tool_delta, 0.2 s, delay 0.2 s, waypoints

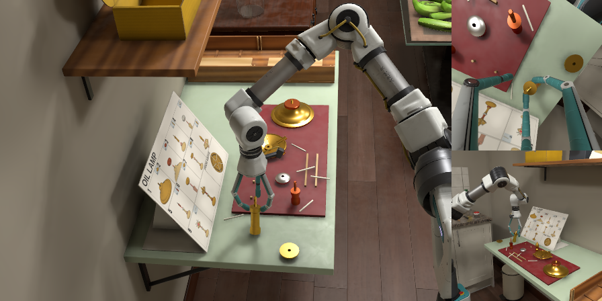R -34 1233 1186, 0 100 1, -19 1 -98, 43, tips 0 -41 200, 19 9 201, -20 9 201. Base. Camera 2134, -6 65 76, 100 10 0

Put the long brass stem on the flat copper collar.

R501526502499501500485t500500500i481498495m518497495 B500501500
